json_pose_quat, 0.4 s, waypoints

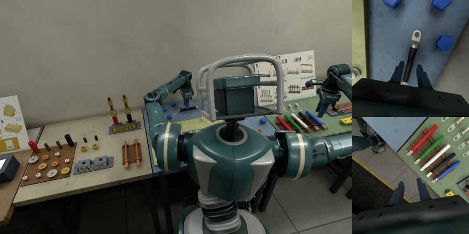R 373 -450 185, 1 0 -100, 98 -20 1, 33. L 609 204 39, 0 0 -100, 94 34 0, 33. Base. Camera -497 92 822, 78 13 -62, 12 -99 -6
{"right": {"position": [0.373, -0.450, 0.185], "rotation": [0.001, 0.775, 0.632, 0.004], "gripper": 0.033}, "left": {"position": [0.609, 0.204, 0.039], "rotation": [0.000, 0.574, 0.819, 0.002], "gripper": 0.033}, "base": [0.000, 0.000, 0.000]}

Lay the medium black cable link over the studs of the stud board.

{"left": {"position": [0.608, 0.204, 0.016]}}
